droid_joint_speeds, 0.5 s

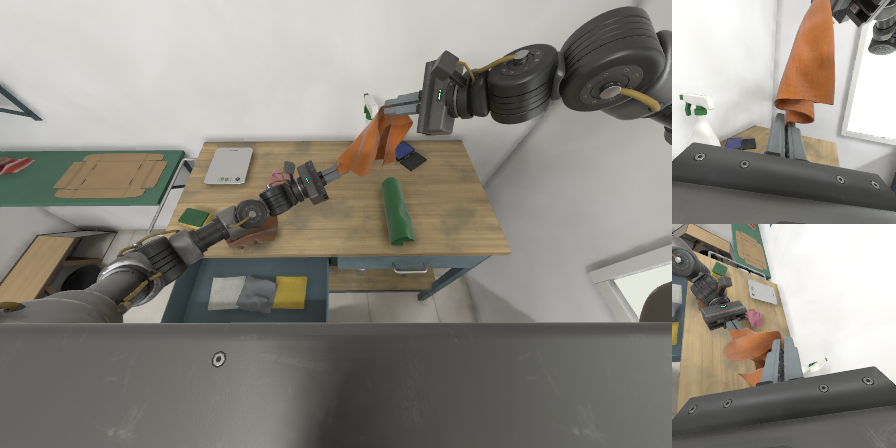R joints 91 50 -76 125 -44 -14 54, 558 -115 1303, 54 70 -47, 69 -5 72, 4. L joints 37 26 -63 90 -1 20 37, 574 -23 1116, 37 -91 21, -90 -40 -15, 2. Torso joints 892. Base. Head 0 59. Camera 118 -1 1573, 52 0 -86, 0 -100 0

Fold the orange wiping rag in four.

[-0.33, 0.22, -0.04, -0.23, 0.36, 0.55, -0.20, 0.95, 0.27, 0.36, -0.06, 0.56, -0.33, -0.79, 0.01, 1.00, 0.000, 0.000, 0.000, 0.000, 0.00, 0.00]
